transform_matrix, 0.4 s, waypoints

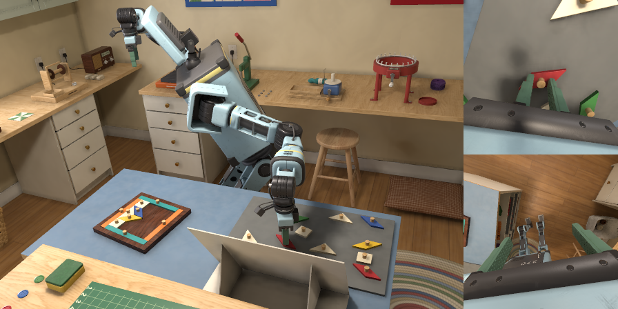R 390 -185 447, 0 0 -100, 0 -100 0, 110. L -120 732 31, -1 0 -100, -13 -99 0, 26. Base. Camera 110 1813 971, -6 -87 -48, -99 11 -8
right matrix: 1.000 0.000 0.000 0.390 0.000 -1.000 0.000 -0.185 0.000 0.000 -1.000 0.447; gripper: 0.110
left matrix: 0.991 -0.133 -0.006 -0.120 -0.133 -0.991 -0.001 0.732 -0.006 0.002 -1.000 0.031; gripper: 0.026
base: 0.000 0.000 0.000

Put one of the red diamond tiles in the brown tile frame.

right matrix: 1.000 0.000 0.000 0.390 0.000 -1.000 0.000 -0.185 0.000 0.000 -1.000 0.448
left matrix: 0.991 -0.133 -0.006 -0.121 -0.133 -0.991 -0.001 0.732 -0.006 0.002 -1.000 0.031; gripper: 0.000
